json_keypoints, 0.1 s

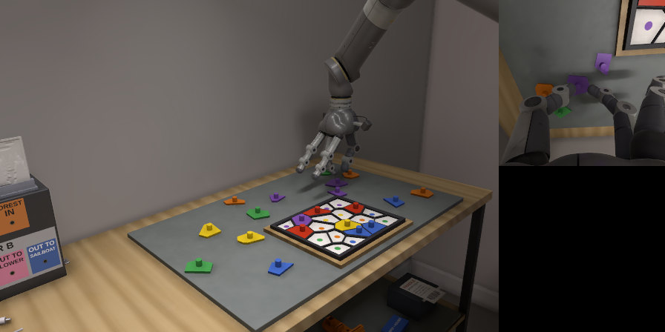R 645 -297 75, -1 1 -100, 32 95 0, 21, tips 0 -23 176, 30 122 160, 0 21 178, -30 124 157. Base. Camera 136 787 487, 58 -75 -32, -80 -60 -4
{"arm": {"points": [645.3, -297.3, 195.0, 638.1, -315.9, 74.9, 651.1, -277.5, 75.1], "thumb": [0.0, -23.1, 176.0], "index": [30.3, 121.9, 159.5], "middle": [0.0, 20.7, 178.4], "ring": [-30.3, 124.4, 156.8]}, "base": [0.0, 0.0, 0.000]}

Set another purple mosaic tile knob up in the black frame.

{"arm": {"points": [654.2, -307.7, 186.7, 647.9, -327.0, 66.7, 660.9, -288.5, 66.7], "thumb": [0.0, -22.8, 176.1], "index": [30.3, 125.4, 156.1], "middle": [0.0, 20.4, 178.4], "ring": [-30.3, 123.8, 157.3]}, "base": [-0.1, 0.0, 0.000]}
